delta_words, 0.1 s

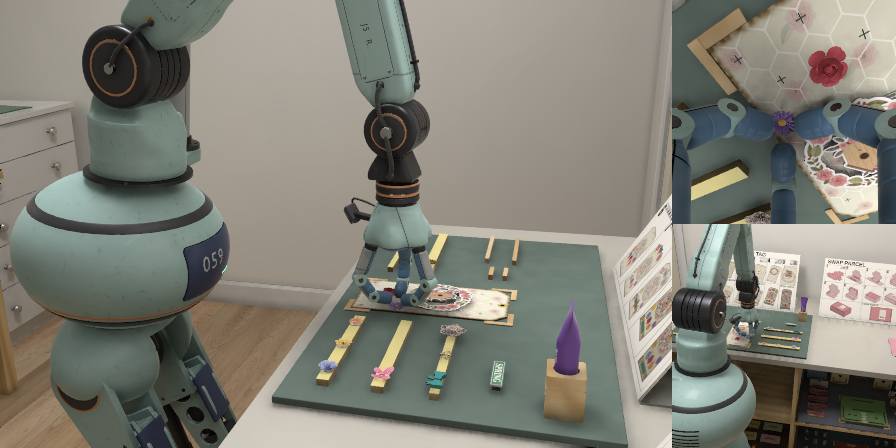R 79 423 971, 0 100 0, 97 0 24, 17, tips 0 -16 132, 14 8 133, -15 8 132. Base. Camera 446, -1 30 95, 100 2 0

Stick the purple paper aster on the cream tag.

R right 2 down 1 away 1 close 7t500504500i496498500m504498500 B500500500
